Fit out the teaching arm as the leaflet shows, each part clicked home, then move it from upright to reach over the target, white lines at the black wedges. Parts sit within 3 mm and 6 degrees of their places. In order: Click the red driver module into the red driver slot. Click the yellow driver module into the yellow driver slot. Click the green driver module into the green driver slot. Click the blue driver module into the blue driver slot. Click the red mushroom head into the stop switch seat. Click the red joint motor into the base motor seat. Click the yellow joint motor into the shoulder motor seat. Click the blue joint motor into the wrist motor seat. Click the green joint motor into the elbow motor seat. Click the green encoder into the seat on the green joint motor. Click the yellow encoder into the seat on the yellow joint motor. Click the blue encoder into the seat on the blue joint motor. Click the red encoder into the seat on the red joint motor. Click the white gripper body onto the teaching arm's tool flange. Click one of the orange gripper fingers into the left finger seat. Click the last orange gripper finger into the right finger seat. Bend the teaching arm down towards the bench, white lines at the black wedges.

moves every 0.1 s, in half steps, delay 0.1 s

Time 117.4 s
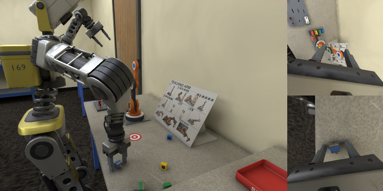C518 R471629397500600500568500573060e480524345 L438501541559577525579439499060e359501562

hold
R500500498
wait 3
R500500500500500500460
R500500500500500500460
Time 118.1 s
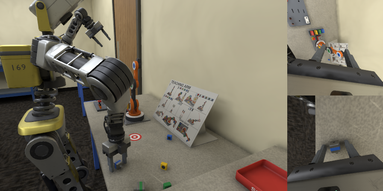C518 R471629397500600500568500573060e480524345 L438501541559577525579439499060e359501562

R500500500500500500460
R500500500500500500473
hold
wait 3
R499488506502498502500e495498494
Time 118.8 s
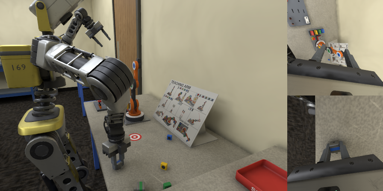C518 R471629397500600500568500573027e480524345 L438501541559577525579439499060e359501562

R498466516504496504500e484496477
R500444538513490505500e477494470
R499434566525480508500
R497430587533474511500
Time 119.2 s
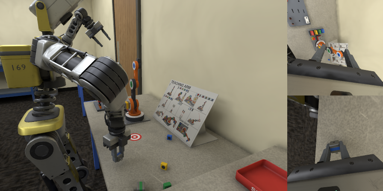C518 R471618405496599510562495578027e477522341 L438501541559577525579439499060e359501562

R497430597535474511500
R498432599537474508500
R496432599537474506500
R496430599539476504500
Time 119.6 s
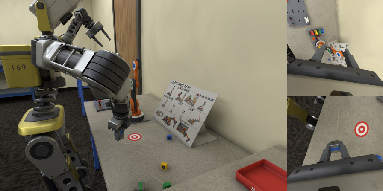C518 R470603426485593534547476585027e480519343 L438501541559577526579439499060e359501562

R498430599541476504500e521486526
R497430597541476504500
R499428597540478500500
R497428597540480498500
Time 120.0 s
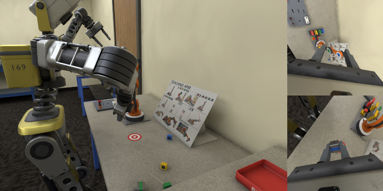C518 R470588447476579556532452582027e484517349 L438501541559577526579439499060e359501562

R497428597542480498500
R497428597544482498500
R497426597544482496500
R497426595544484494500
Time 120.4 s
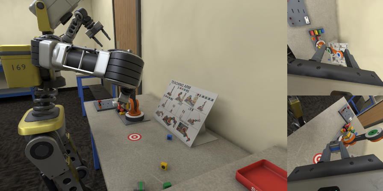C518 R469572468468559574520428567027e488521358 L438501541559577526579439499060e359501562

R499426595544486494500
R499426595544488494500
R499426593543490492500
R499426593545492492500
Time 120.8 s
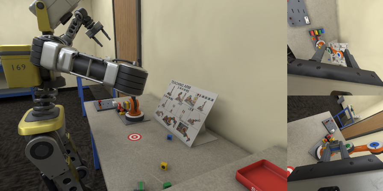C518 R469556488463536586510410542027e490531369 L438501541559577526579439499060e359501562

R499426593545494492500e495558571
R503428590545496490500e490558577
R507430588543496490500
R513444575535498492500
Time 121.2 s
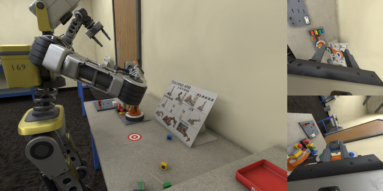C518 R470541508460509591502401510027e488544386 L438501541559577526579439499060e359501562

R525464554522500496500
R525484530510500497500
R513494511
hold
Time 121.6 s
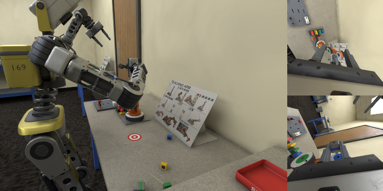C518 R474536516460500592500400500027e486548395 L438501541559577525579439499060e359501562

R500500500500502500500
hold
hold
R502500500
R506500501
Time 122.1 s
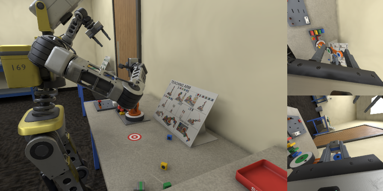C518 R474536516461500592500400500027e486548395 L438501541559577525579439499060e359501562

R510500503
R511500505
R511500505
R508498503
